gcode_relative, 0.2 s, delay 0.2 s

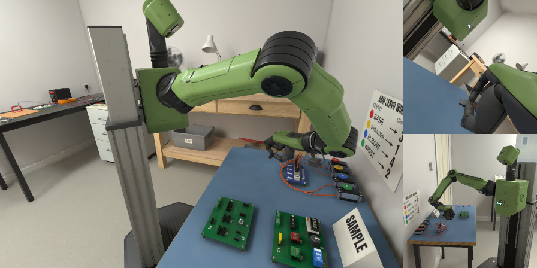R 354 -300 74, 2 51 -86, -30 82 49, 1, tips 18 34 106, 18 57 108, 7 45 62, -10 43 56. Base. Camera -84 -758 405, 33 87 -38, 93 -37 -5

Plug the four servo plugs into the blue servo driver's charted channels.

G91 G1 X10.7 Y-20.4 Z-2.6 A1.3 B-12.0 C2.0 S0.0
M100 (thumb) -0.1 -1.9 1.5
M100 (index) 0.0 2.5 1.9
M100 (middle) 0.0 1.0 -0.7
